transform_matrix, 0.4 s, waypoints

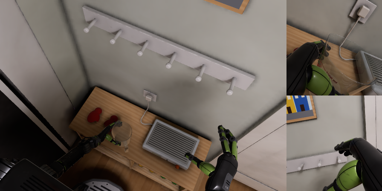R 377 -310 855, 61 60 -51, 79 -44 43, 96, tips 15 -12 123, 21 106 124, 4 106 125, -13 107 122, -28 104 102. L 482 62 86, 35 -81 -47, -92 -39 -2, 96, tips 15 11 122, 20 -119 115, 4 -111 123, -13 -109 121, -28 -109 99. Camera 124 -223 1526, 41 17 -90, 45 -89 3
right matrix: -0.039 0.789 0.613 0.377 0.668 -0.436 0.604 -0.310 0.744 0.433 -0.510 0.855; gripper: 0.096; thumb: 0.015 -0.012 0.123; index: 0.021 0.106 0.124; middle: 0.004 0.106 0.125; ring: -0.013 0.107 0.122; little: -0.028 0.104 0.102
left matrix: 0.168 -0.921 0.352 0.482 -0.436 -0.390 -0.811 0.062 0.884 -0.018 -0.467 0.086; gripper: 0.096; thumb: 0.015 0.011 0.122; index: 0.020 -0.119 0.115; middle: 0.004 -0.111 0.123; ring: -0.013 -0.109 0.121; little: -0.028 -0.109 0.099

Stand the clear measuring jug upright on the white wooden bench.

right matrix: -0.039 0.789 0.613 0.378 0.668 -0.435 0.603 -0.310 0.743 0.433 -0.510 0.855
left matrix: 0.168 -0.921 0.352 0.483 -0.436 -0.390 -0.811 0.063 0.884 -0.017 -0.467 0.086; thumb: 0.015 0.015 0.120; index: 0.020 -0.123 0.112; middle: 0.004 -0.116 0.120; ring: -0.013 -0.113 0.119; little: -0.028 -0.112 0.096
